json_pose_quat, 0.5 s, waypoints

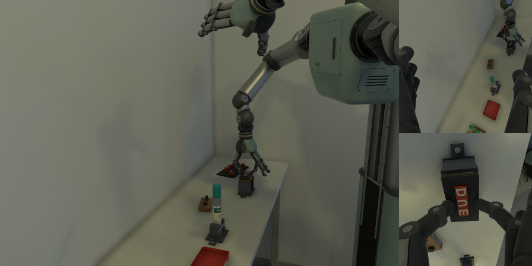R 298 -365 97, -2 11 -99, -91 41 7, 28, tips 0 -25 145, 23 89 140, 0 21 146, -23 80 145. L 450 204 654, 22 -88 -41, -90 -3 -43, 126, tips 0 76 145, 23 -74 147, 0 -74 147, -23 -74 147. Base. Camera 590 1037 636, -6 -97 -25, -100 7 -3
{"right": {"position": [0.298, -0.365, 0.097], "rotation": [0.022, -0.539, 0.840, 0.053], "gripper": 0.028, "thumb": [0.000, -0.025, 0.145], "index": [0.023, 0.089, 0.140], "middle": [0.000, 0.021, 0.146], "ring": [-0.023, 0.080, 0.145]}, "left": {"position": [0.450, 0.204, 0.654], "rotation": [0.218, 0.516, -0.663, 0.497], "gripper": 0.126, "thumb": [0.000, 0.076, 0.145], "index": [0.023, -0.074, 0.147], "middle": [0.000, -0.074, 0.147], "ring": [-0.023, -0.074, 0.147]}, "base": [0.000, 0.000, 0.000]}

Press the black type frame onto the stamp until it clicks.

{"right": {"position": [0.298, -0.365, 0.089], "rotation": [0.027, -0.541, 0.840, 0.025], "gripper": 0.013, "thumb": [0.000, -0.014, 0.141], "index": [0.023, 0.090, 0.139], "middle": [0.000, 0.005, 0.140], "ring": [-0.023, 0.080, 0.144]}, "left": {"position": [0.449, 0.203, 0.654]}}
